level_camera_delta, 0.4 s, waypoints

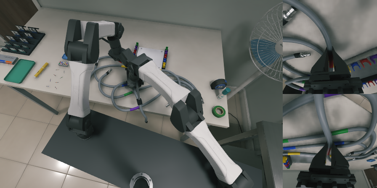R -42 656 380, -14 93 33, -99 -11 -13, 12. L -165 678 608, 7 100 2, 58 -6 81, 11. Camera 707, 0 89 46, 100 0 0

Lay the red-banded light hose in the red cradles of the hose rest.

R615410479505472459490 L576436452504489495496
